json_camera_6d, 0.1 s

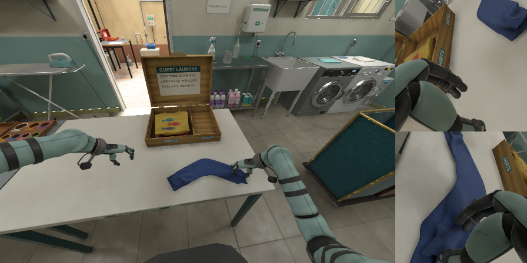R 205 203 634, -2 74 68, -93 -26 26, 37, tips 13 15 104, 18 64 105, 3 65 105. L -325 130 587, -1 74 67, -78 41 -47, 43, tips 13 -12 105, 18 -67 106, 4 -67 105. Base. Head -9 37. Camera 1410, 1 -74 -68
{"right": {"position": [0.205, 0.203, 0.634], "rotation": [-0.370, 0.622, -0.690, -0.929, -0.262, 0.262], "gripper": 0.037, "thumb": [0.013, 0.015, 0.104], "index": [0.018, 0.064, 0.105], "middle": [0.003, 0.065, 0.105]}, "left": {"position": [-0.325, 0.130, 0.587], "rotation": [0.620, 0.533, -0.575, -0.784, 0.408, -0.467], "gripper": 0.043, "thumb": [0.013, -0.012, 0.105], "index": [0.018, -0.067, 0.106], "middle": [0.004, -0.067, 0.105]}, "base": [0.000, 0.000, 0.000], "head": [-0.151, 0.650]}

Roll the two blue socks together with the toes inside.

{"right": {"position": [0.205, 0.212, 0.641], "rotation": [-0.371, 0.623, -0.689, -0.929, -0.262, 0.263], "gripper": 0.038, "thumb": [0.013, 0.014, 0.104], "index": [0.018, 0.065, 0.105], "middle": [0.003, 0.065, 0.105]}, "left": {"position": [-0.325, 0.129, 0.587], "rotation": [0.620, 0.533, -0.575, -0.784, 0.408, -0.467], "gripper": 0.043, "thumb": [0.013, -0.012, 0.105], "index": [0.018, -0.068, 0.106], "middle": [0.004, -0.067, 0.105]}, "base": [0.000, 0.000, 0.000], "head": [-0.153, 0.650]}
